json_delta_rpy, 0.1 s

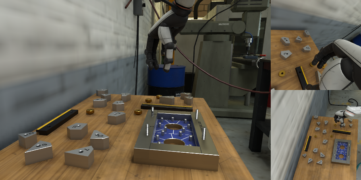R 558 -147 178, 0 -1 -100, 58 -81 1, 62, tips 22 24 177, 33 107 178, 9 108 178, -14 57 93, -30 55 85. Base. Camera 520 618 243, 16 -97 -20, -99 -16 1

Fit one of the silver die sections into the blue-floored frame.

{"arm": {"position": {"x": 17.6, "y": 19.0, "z": -11.6}, "rotation": {"roll": 0.0, "pitch": 0.1, "yaw": -5.4}, "grip": 0.44, "thumb": {"thumb_x": -0.5, "thumb_y": -3.0, "thumb_z": 0.4}, "index": {"index_x": 0.5, "index_y": 2.7, "index_z": 0.4}, "middle": {"middle_x": 0.0, "middle_y": 1.5, "middle_z": 0.5}, "ring": {"ring_x": 0.0, "ring_y": 0.0, "ring_z": 1.8}, "little": {"little_x": 0.8, "little_y": -0.5, "little_z": 1.6}}}
